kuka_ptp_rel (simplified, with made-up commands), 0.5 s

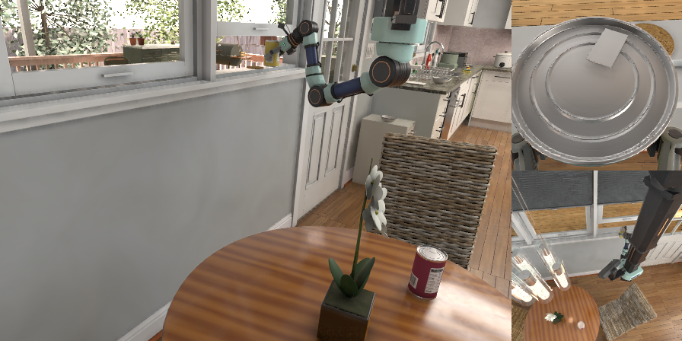R joints 128 59 103 16 -110 -5, -334 -531 1227, -26 -76 -59, -94 33 -1, 71. Torso joints 274. Base. Camera 1526 -132 1383, -90 -22 -37, -25 97 5

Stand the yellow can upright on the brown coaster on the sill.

PTP_REL {A1 1.83, A2 6.53, A3 -23.58, A4 -5.10, A5 17.57, A6 -1.72}
GRIP(57.0)
